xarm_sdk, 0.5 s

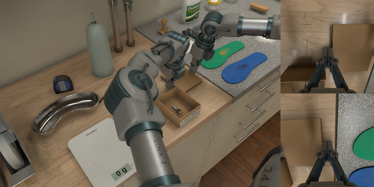R 622 -222 21, 15 11 -98, 18 -98 -8, 0. L 597 -92 20, 18 -5 -98, 14 -99 8, 0. Base. Camera 43 301 679, 62 -30 -72, -47 -88 -4
right.set_servo_cartesian([621.8, -221.5, 21.0, -175.1, -9.6, 9.3])
right.set_gripper_position(0)
left.set_servo_cartesian([596.9, -92.1, 19.9, 175.3, -9.7, 9.0])
left.set_gripper_position(0)
base.move(0.0, 0.0, 0.0)

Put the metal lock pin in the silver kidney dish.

right.set_servo_cartesian([600.7, -234.6, 69.1, -174.7, -9.7, 9.3])
right.set_gripper_position(1)
left.set_servo_cartesian([590.6, -85.0, 74.1, 175.0, -9.5, 8.8])
left.set_gripper_position(301)
base.move(-0.1, 0.1, 0.0)
